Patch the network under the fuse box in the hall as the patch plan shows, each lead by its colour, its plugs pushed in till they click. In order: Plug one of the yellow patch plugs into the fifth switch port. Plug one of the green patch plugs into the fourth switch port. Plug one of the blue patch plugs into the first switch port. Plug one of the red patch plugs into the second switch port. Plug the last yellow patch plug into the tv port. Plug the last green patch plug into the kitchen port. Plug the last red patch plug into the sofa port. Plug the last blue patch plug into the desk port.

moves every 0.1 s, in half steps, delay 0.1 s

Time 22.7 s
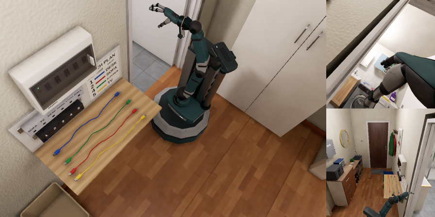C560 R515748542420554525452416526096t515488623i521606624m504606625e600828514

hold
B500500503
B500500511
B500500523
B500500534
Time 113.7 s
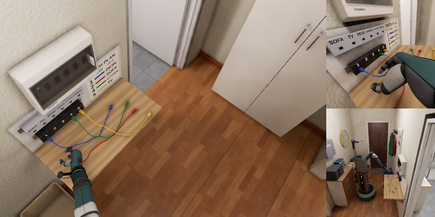C560 R415802346422559523529500596021t515522624i515572626m506543574e478712251

B429496556
B427496557
B426496557
B426496559
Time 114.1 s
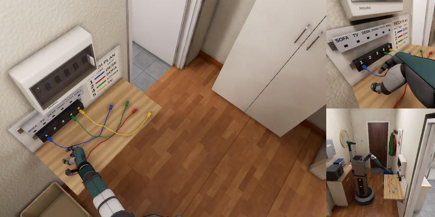C560 R417802347420559510512500599021t515522624i515572626m506543574e496712264

B426495559
B426495559
B425495557
B426496556
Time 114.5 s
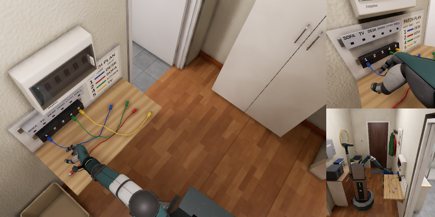C560 R418802348419559494493500600021t515522624i515572626m506543574e511712281

B427496557
B428495558
B429495557
B430496553
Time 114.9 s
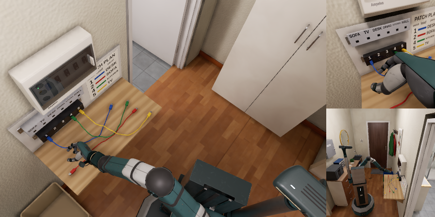C560 R420802348422559480475500597021t515522624i515572626m506543574e524712300

B431496551
B434496551
B436497549
B438497546
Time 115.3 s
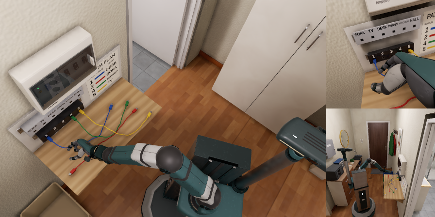C560 R421802350426559467459500591021t515522624i515572626m506543574e532712320

B440497546
B442497544
B444498541
B447498538
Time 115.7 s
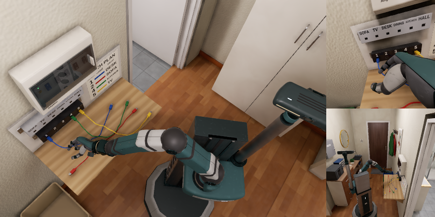C560 R422802351432559456446500584021t515522624i515572626m506543574e536712338

B451498537
B454498535
B457499531
B461499528
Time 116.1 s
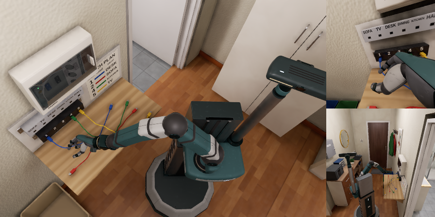C560 R422802352437559449437500578021t515522624i515572626m506543574e537712354

R500500500 B464499527
B467499524
B471499520
B476500517
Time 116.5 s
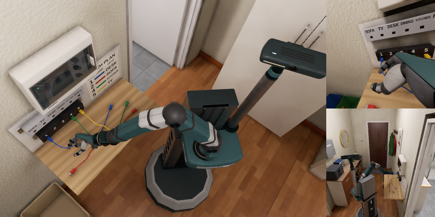C560 R423802354442559443430500571021t515522624i515572626m506543574e537712365

R500500500 B480500514
B483500513
B487500511
B491500507
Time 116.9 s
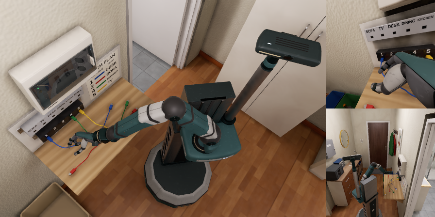C560 R422802356445559441427500568021t515522624i515572626m506543574e536712372

B495500505
hold
hold
hold
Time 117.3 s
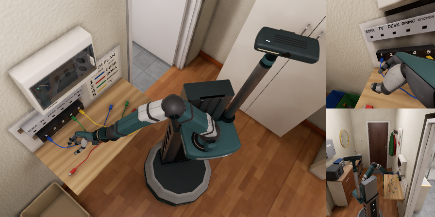C560 R422802356445559440426500567021t515522624i515572626m506543574e536712374

R529510476500496500500 B500500500
R554526454500490500500
R550550456500492500500
R532572469500494500500
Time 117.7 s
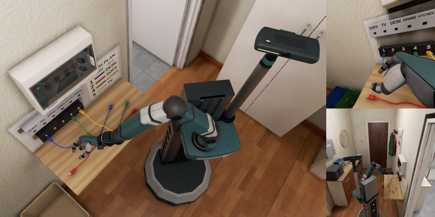C560 R430806350448559438423499564021t515522624i515572626m506543574e537711373

R514582484
R507580493
R504570497
R500560500
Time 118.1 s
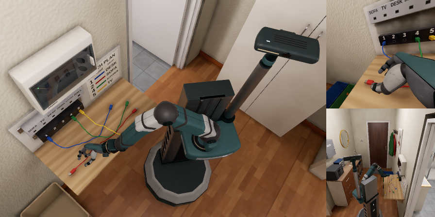C560 R433822347449559437422499563021t515522624i515572626m506543574e529719370

R500536500
R500510500
hold
hold
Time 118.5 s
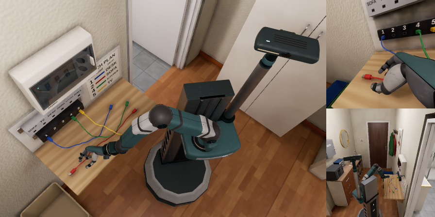C560 R433830347449559437422499563021t515522624i515572626m506543574e524724369

R472510488500498498500
R448520475
R446526473500498500500
R456524478500498502500t500504500i500494499
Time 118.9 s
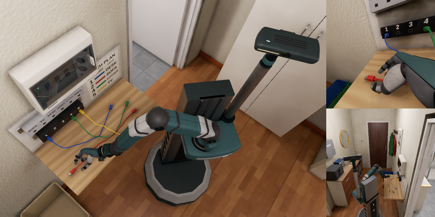C560 R426833343450559436421500562021t515522624i515572626m506543574e522728368

R471524482500498500500
R482526484500498500500t500504500i500494500
R491518491t500503500i500496500
Rt500503500i500496500
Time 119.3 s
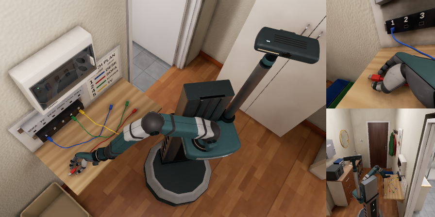C560 R420838339451559435420500560013t516526624i515565625m506543574e517736366

Rt499503500i500495500
Rt499504500
Rt499504500i500495500
Rt499504500i500495500
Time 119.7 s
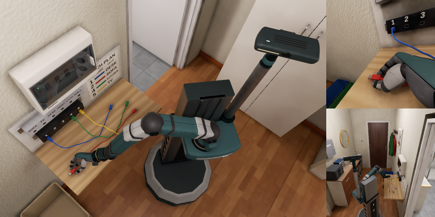C560 R419838339451559435420500560009t516529624i515561626m506543574e517737366

Rt499504500i501495500
Rt499502499i500497499
Rt500507498i501493497m500500498
Rt500511497i502489496m500500497
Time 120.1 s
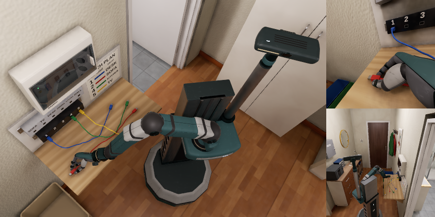C560 R420838339451559435420500560006t516531624i516558626m506544574e517737366

Rt500512497i502489496m500500497
Rt500512496m500500497
R500494500m500500497
R500462500i502489496m500500497
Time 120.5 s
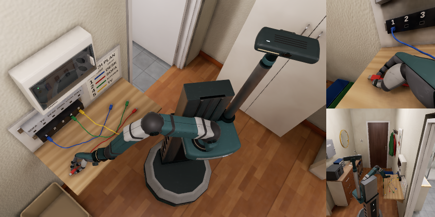C560 R420838339451559435420500560004t516532624i516557625m506544570e517737366

R498426500t500508498i501492498m500500497
R497410505t500505499i500495499m500500497
R493412509502502500500m500500497
R481420521504502497500
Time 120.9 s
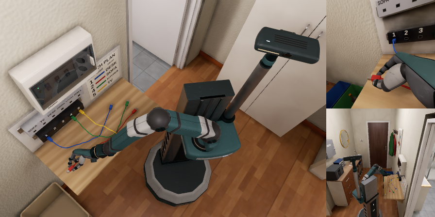C560 R419823340451559436420500561005t516531624i516558626m507544567e522728367

R471428537504504497500
R464440548503506495500
R461450552505506495500
R475472534504504497500
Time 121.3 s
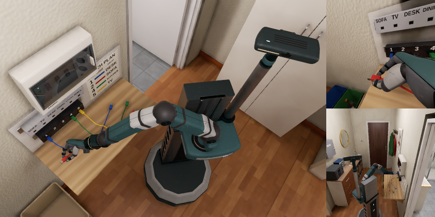C560 R413808349450562439423500564005t515531624i516558626m507544565e528720371

R492490515
hold
hold
hold
hold
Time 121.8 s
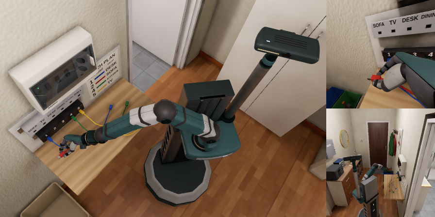C560 R410806352450563441424500565005t515531624i516558626m507544565e528720373

hold
R505500518504500497500t501507498i501493497m500500501
R507498535507502493500t502512497i502489496
R506498527505500495500t502514496i502487495m500501499
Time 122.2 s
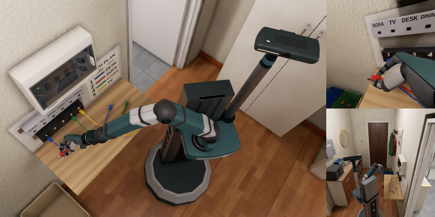C560 R411806353450564442424500565005t516531624i516558626m507544565e528719373

Rm500501498
R500500500m500501498
Rm500500498
R500498500500500500500
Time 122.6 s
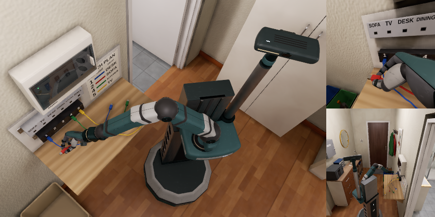C560 R412806357451567443424500565005t516532624i516557625m507545564e529718374

R500500500
hold
hold
hold
hold
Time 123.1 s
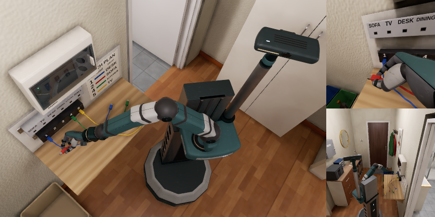C560 R412806357451567443424500565005t516532624i516557625m507545563e529718374

hold
B502500498
B506500495
B510500491
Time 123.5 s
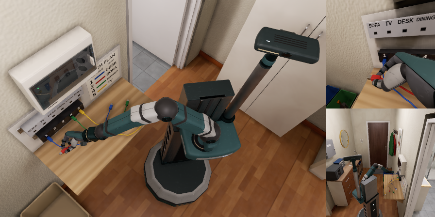C560 R412806357451567443424500565005t516532624i516557625m507545563e529718374

B514500488
B519500485
B524500481
B528499477
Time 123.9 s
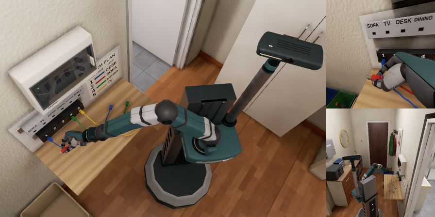C560 R411806357449567445427500568005t516532624i516557625m507545563e530718370

R500500500 B532499473
R500500502 B536499472
B539499469
B543499465
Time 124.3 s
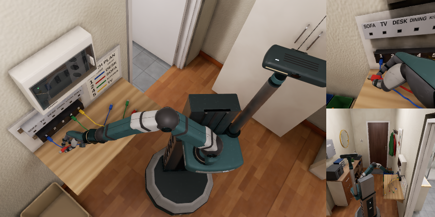C560 R411806358445567450432500574005t516532624i516557625m507545563e530718361

R500500502 B547498461
B550498458
B553498457
B556498455
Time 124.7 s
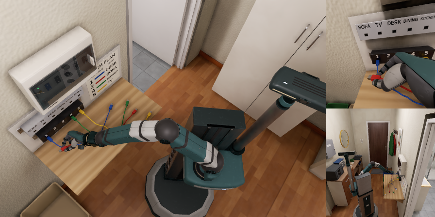C560 R412806359440567456440500580005t516532624i516557625m507545563e530718348

B559497451
B562497448
B564497448
B566497447
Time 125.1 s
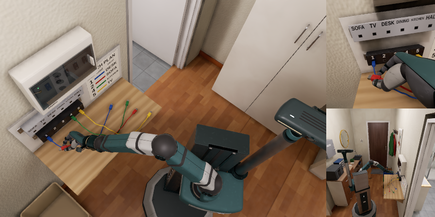C560 R412806360434567466454500589005t516532624i516557625m507545563e527718331

R500500502 B568496444
B570496442
B571496443
B572496442
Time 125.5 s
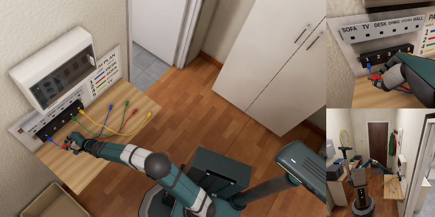C560 R412806361429567478471500596005t516532624i516557625m507545563e521718313

B573496441
B574496440
B573495439
B573495439
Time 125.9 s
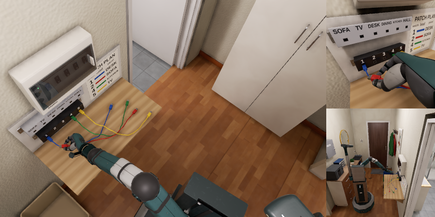C560 R412806361426567490486500599005t516532624i516557625m507545563e510718294

B574495442
B574496442
B572496442
B571495442
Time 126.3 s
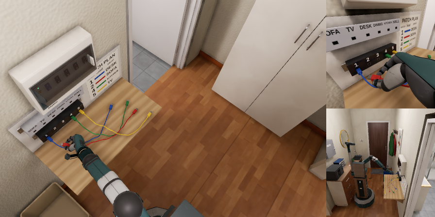C560 R413806362426567506508500600005t516532624i516557625m507545563e497718278

B570496443
B569496446
B566496446
B564496447
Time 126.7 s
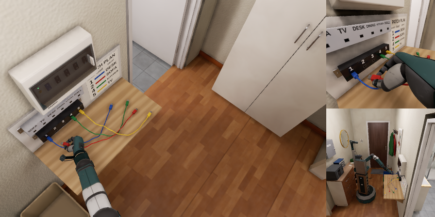C560 R414806363428567518523500597004t516532624i516557625m507545563e481718265

B562496451
B560497453
B558497456
R500500500 B555497457
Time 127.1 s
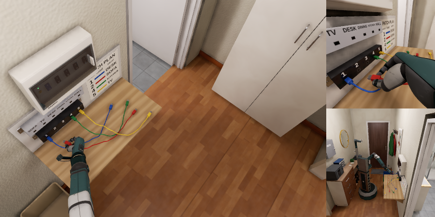C560 R416806364432567530539500592004t516532624i516557625m507545563e465718257

B551498461
B548498465
B545498466
B541498469
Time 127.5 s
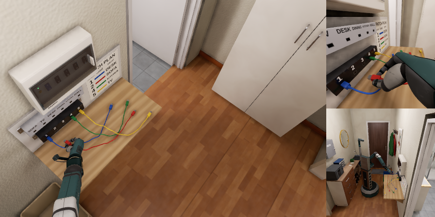C560 R416806364436567539551500586004t516532624i516557625m507545563e451718251

B537499473
R500500500 B533499477
B529499479
B525499483
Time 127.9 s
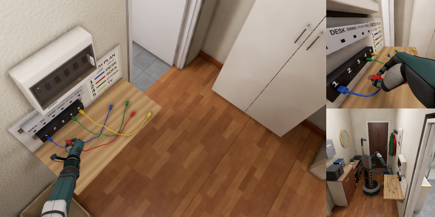C560 R417806365441567546561500579004t516532624i516557625m507545563e440718248

R500500500 B521500487
B516500490
B512500492
B508500494
